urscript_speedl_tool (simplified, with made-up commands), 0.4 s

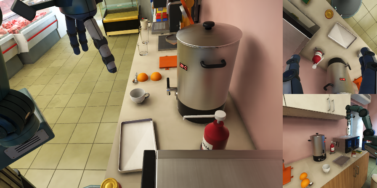R -111 146 314, 0 100 0, -64 0 76, 106, tips 0 -63 122, 10 62 123, -10 62 123. Camera 672, -8 63 78, 99 13 0

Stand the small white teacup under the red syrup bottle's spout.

speedl(in_tool([-0.057, 0.081, 0.092, 0.00, -0.12, 0.08]), a=5)
rq_move(0)
set_thumb([0.000, 0.000, 0.000])
set_index([0.000, 0.000, 0.000])
set_middle([0.000, 0.000, 0.000])
